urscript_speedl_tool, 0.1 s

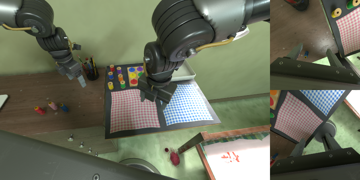R 66 369 228, 0 100 -1, 84 0 -55, 70. L -283 409 382, -1 100 0, 84 1 -54, 82. Base. Camera 563, 0 78 62, 100 0 0

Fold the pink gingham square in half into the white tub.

speedl(in_tool([0.117, -0.047, 0.146, 0.07, 0.03, 0.99]), a=5) # right
rq_move(116) # right
speedl(in_tool([0.071, 0.206, 0.095, -0.05, 0.03, 1.00]), a=5) # left
rq_move(116) # left
set_base([0.000, 0.000, 0.00])
